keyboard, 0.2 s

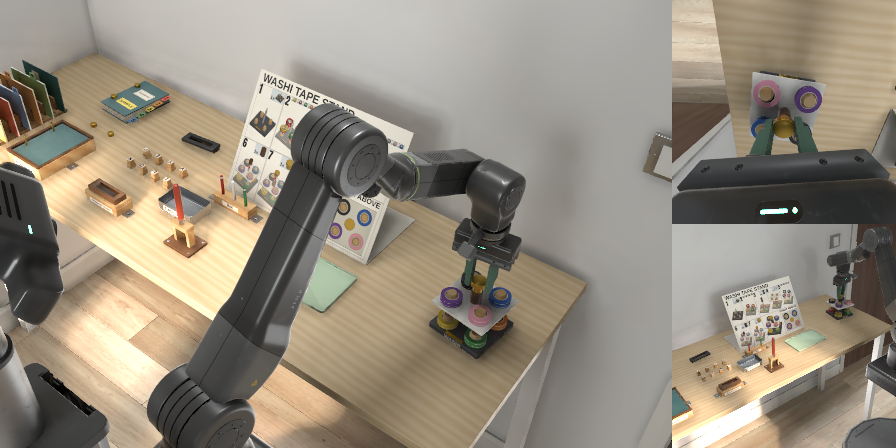R 277 999 984, 0 100 0, -86 0 51, 29. Base. Camera 1126, 1 66 75, 100 -1 0

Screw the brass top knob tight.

> z15
